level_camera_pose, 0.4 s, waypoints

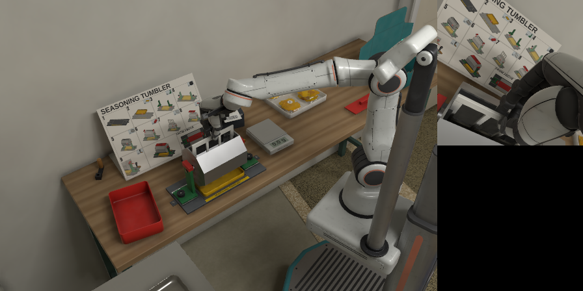R -86 982 1181, -5 100 4, -50 -6 86, 0, tips 21 54 177, 35 73 178, 8 76 177, -15 61 80, -31 59 73. Base. Camera 1218, -4 66 75, 100 7 0
R479746545495600504450494586000t500500500i500500500m500500500r500500500l500500500 B500500500

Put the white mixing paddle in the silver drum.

R478752546494600504450494586000t503526490i495485494m500490495r500500499l501500500
